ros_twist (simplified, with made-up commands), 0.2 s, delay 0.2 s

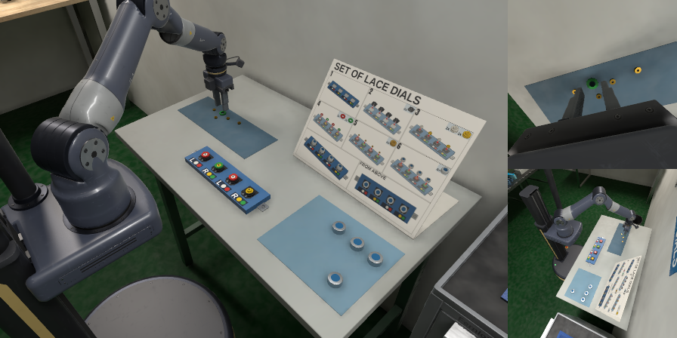R 591 269 40, 0 1 -100, 1 -100 -1, 35. Base. Camera -6 -703 710, 45 61 -65, 77 -63 -6

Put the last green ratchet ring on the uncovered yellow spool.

twist: {linear: {x: 0.005, y: -0.001, z: -0.054}, angular: {x: 0.00, y: 0.00, z: 0.00}}
gripper: {position: 0.035}
cmd_vel: {linear: {x: 0.000, y: 0.000}, angular: {z: 0.00}}
